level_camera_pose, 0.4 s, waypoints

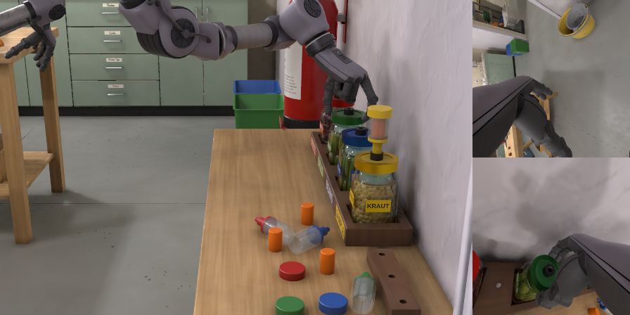R 236 366 1355, 0 100 0, 85 0 -53, 70, tips 15 5 124, 25 91 125, 5 89 125, -12 43 56, -28 40 51. L -559 327 1739, -68 73 3, -45 -39 -80, 96, tips 15 12 123, 26 -105 124, 5 -106 125, -16 -106 122, -40 -102 103. Base. Camera 507, 0 33 95, 100 0 0
R559592589500600500585500447070t500500500i500500500m500500500r500500500l500500500 L360582685432573503455461420096t500500500i500500500m500500500r500500500l500500500 B500500500

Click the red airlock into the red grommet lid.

R559584589500600500584500447080t500494500i500504500m500505500r500497507l500498506
